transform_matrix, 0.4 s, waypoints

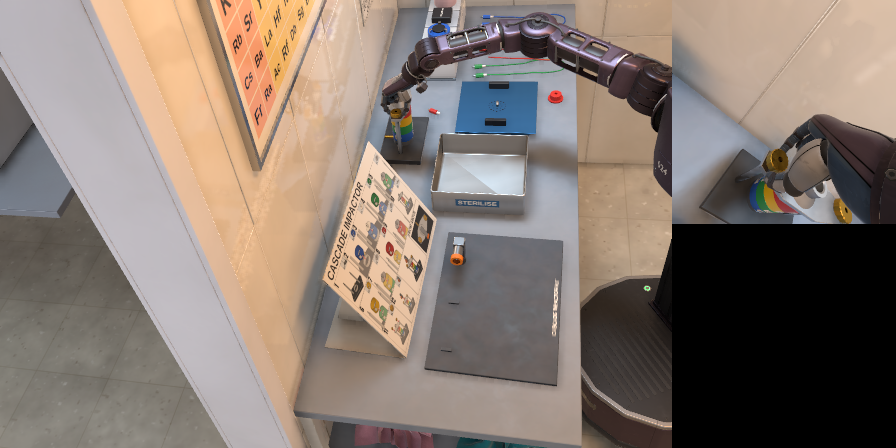R 533 -576 911, 0 0 -100, 84 -55 -1, 18, tips 15 18 104, 13 60 105, 6 37 54, -9 35 48, -19 35 43. Base. Camera 987 879 2142, -10 -68 -73, -94 31 -15
matrix: 0.547 0.837 -0.004 0.533 0.837 -0.547 0.004 -0.576 0.001 -0.005 -1.000 0.911; gripper: 0.018; thumb: 0.015 0.018 0.104; index: 0.013 0.060 0.105; middle: 0.006 0.037 0.054; ring: -0.009 0.035 0.048; little: -0.019 0.035 0.043
base: 0.000 0.000 0.000

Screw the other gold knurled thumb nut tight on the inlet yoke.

matrix: 0.117 0.993 0.001 0.534 0.993 -0.117 0.003 -0.576 0.003 0.001 -1.000 0.911; thumb: 0.014 0.017 0.104; index: 0.013 0.059 0.105; middle: 0.006 0.036 0.059; ring: -0.009 0.035 0.051; little: -0.019 0.034 0.046
